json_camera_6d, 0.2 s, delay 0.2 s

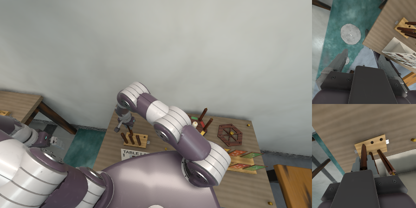R -183 153 905, -1 55 83, 96 23 -15, 21. L -479 203 605, 1 57 82, 98 -17 11, 94. Base. Camera 1021, 0 -56 -83
{"right": {"position": [-0.183, 0.153, 0.905], "rotation": [0.276, -0.800, 0.533, 0.961, 0.234, -0.146], "gripper": 0.021}, "left": {"position": [-0.479, 0.203, 0.605], "rotation": [-0.206, -0.804, 0.558, 0.979, -0.173, 0.112], "gripper": 0.094}, "base": [0.000, 0.000, 0.000]}

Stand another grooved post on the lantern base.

{"right": {"position": [-0.102, 0.147, 0.893], "rotation": [0.190, -0.813, 0.551, 0.982, 0.163, -0.098], "gripper": 0.000}, "left": {"position": [-0.479, 0.203, 0.605], "rotation": [-0.206, -0.805, 0.557, 0.979, -0.172, 0.113], "gripper": 0.094}, "base": [0.000, 0.000, 0.000]}
